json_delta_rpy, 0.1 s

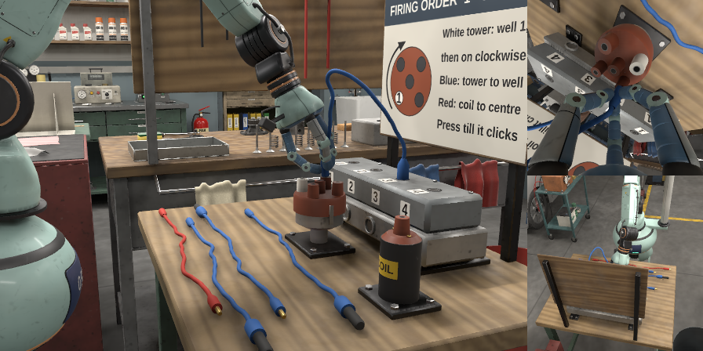R 523 -16 151, 40 -23 -89, 8 97 -21, 9, tips 0 -10 145, 13 7 145, -11 5 146. Base. Camera 102 -856 326, 33 92 -21, 94 -34 -1

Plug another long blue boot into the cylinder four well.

{"arm": {"position": {"x": -0.2, "y": 0.1, "z": -2.4}, "grip": 0.18}}
